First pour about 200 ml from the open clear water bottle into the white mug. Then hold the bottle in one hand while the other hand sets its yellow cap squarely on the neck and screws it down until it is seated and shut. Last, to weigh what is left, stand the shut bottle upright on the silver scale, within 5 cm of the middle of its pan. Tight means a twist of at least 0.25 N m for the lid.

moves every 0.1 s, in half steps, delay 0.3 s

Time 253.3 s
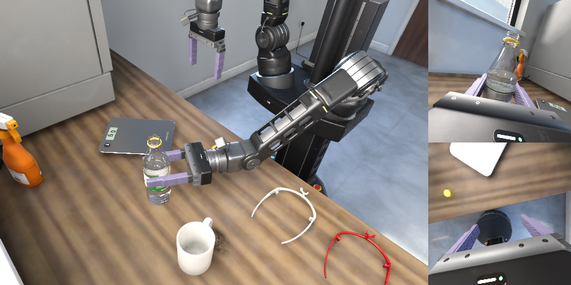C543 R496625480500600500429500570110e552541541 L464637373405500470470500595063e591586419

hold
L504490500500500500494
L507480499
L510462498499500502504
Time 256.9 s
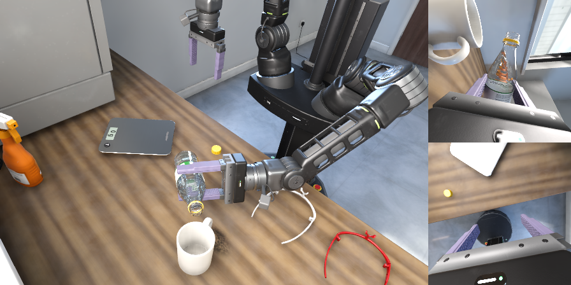C543 R496625480500600500429500570110e552541542 L485632361402500482495404526061e616587407

L501496503512500504500
L501498503510500503500
hold
L501496503503500499500
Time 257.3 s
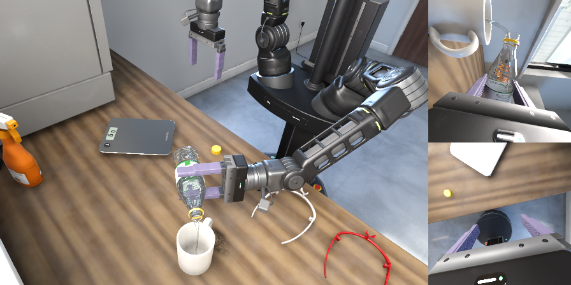C543 R496625480500600500429500570110e552541542 L485632361402500482498401512061e616588407

L501496503503500499500
L501496503504500502500
L501496503504500502500
hold
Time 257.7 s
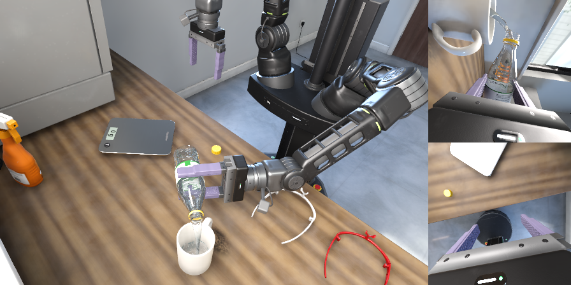C543 R496625480500600500429500570110e552541542 L485633361402500482498400508061e616588406

L501496503502500501500
hold
L502498501504500502500
L502496501504500500500
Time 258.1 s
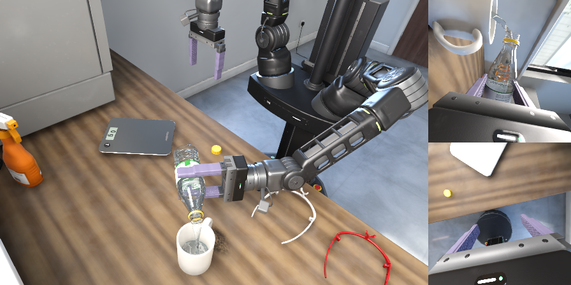C543 R496625480500600500429500570110e552541542 L485632361402500482499400506061e617588406

L501496503
L500496504502500501500
L501496503504500502500
hold
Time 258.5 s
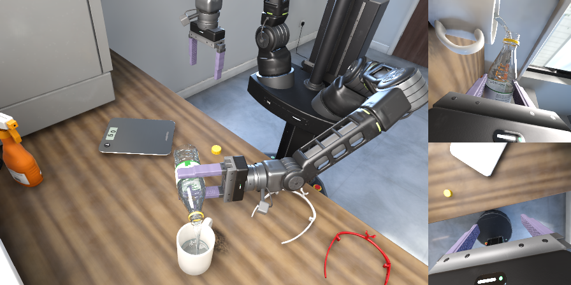C543 R496625480500600500429500570110e552541542 L485632361402500482499400504061e617588406

L502496501502500501500
L501498503502500501500
L501498503502500501500
L501496503504500500500
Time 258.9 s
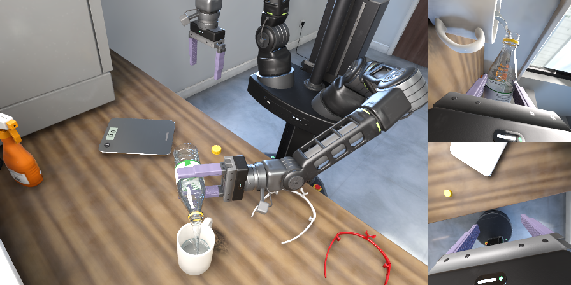C543 R496625480500600500429500570110e552541542 L485632361402500482500400502061e617588406

hold
L501496503502500501500
L501498503502500501500
hold
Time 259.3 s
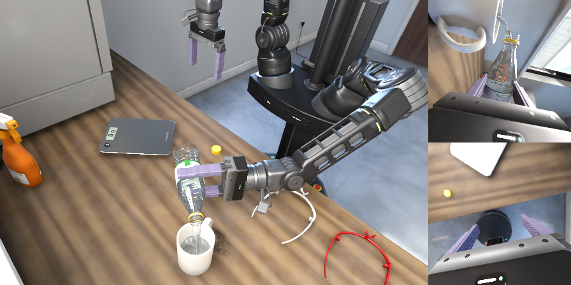C543 R496625480500600500429500570110e552541542 L485632361402500482500400500061e617588406

L502496501502500501500
L502496501504500502500
hold
L501498503502500501500
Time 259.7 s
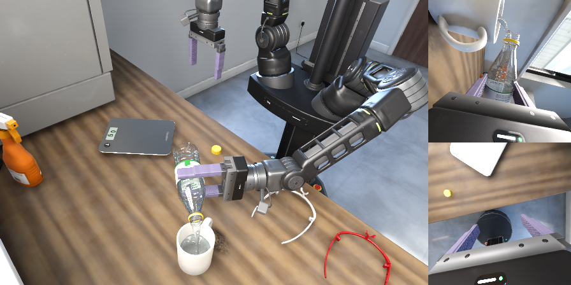C543 R496625480500600500429500570110e552541542 L485633361402500482500400498061e617588406

L501498503503500499500
L501496503503500499500
L501496503502500501500
hold
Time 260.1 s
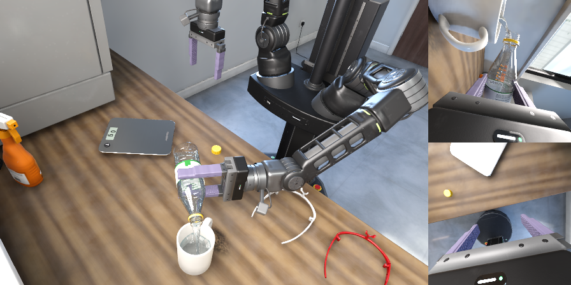C543 R496625480500600500429500570110e552541542 L485633361402500482501400496061e617589406

L501498503492500498500
L501496503478500496500
L501496503470500494500
L501496503465500494500
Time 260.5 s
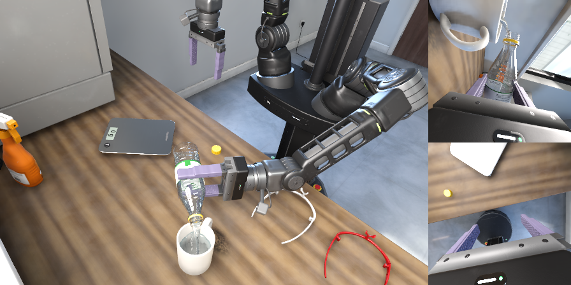C543 R496625480500600500429500570110e552541542 L485633361402500482501400496061e617589406

L500494504463500493500
L501492507463500493500
L499486511465500494500
L499484511465500494500
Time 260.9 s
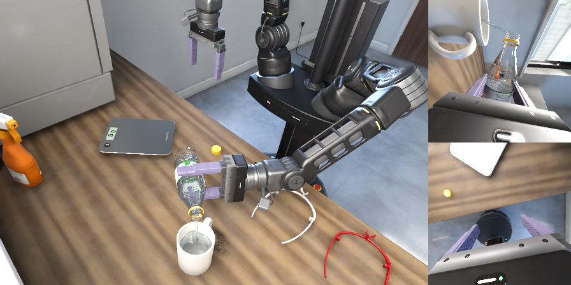C543 R496625480500600500429500570110e552541542 L485632361402500482496402520061e616588407

L499484511471500495500
L500486509481500497500
L501492507490500497500
hold
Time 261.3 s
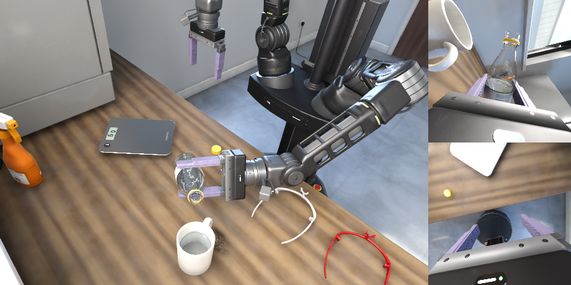C543 R496625480500600500429500570110e552541542 L485630363402500482491412546061e615585408

hold
hold
hold
hold
